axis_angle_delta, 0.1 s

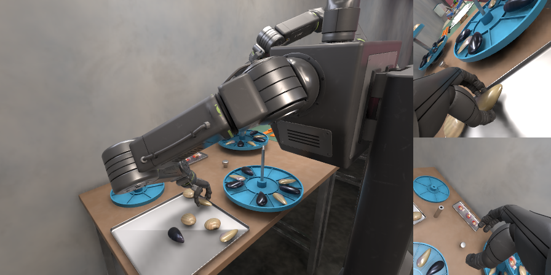R 414 -119 412, 0 0 -100, 98 17 0, 49, tips 13 9 104, 20 70 105, 5 70 105, -8 34 55, -18 33 50. L 418 103 30, 1 0 -100, -10 100 0, 30, tips 13 -18 104, 20 -60 105, 5 -61 105, -8 -34 52, -17 -33 47. Base. Camera -157 557 566, 71 -61 -35, -66 -75 -5

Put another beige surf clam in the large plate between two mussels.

right position: 0.0 0.0 0.0; gripper: 4.9; thumb: 0.0 0.0 0.0; index: 0.0 0.0 0.0; middle: 0.0 0.0 0.0; ring: 0.0 0.0 0.0; little: 0.0 0.0 0.0
left position: -1.2 -1.2 2.7; rotation: 0.00 0.00 -1.00 14.8; gripper: 1.5; thumb: -0.1 -0.4 0.0; index: 0.0 0.1 0.0; middle: 0.0 0.3 0.0; ring: 0.0 0.0 0.0; little: 0.0 0.0 0.0
base: 0.0 0.0 0.0
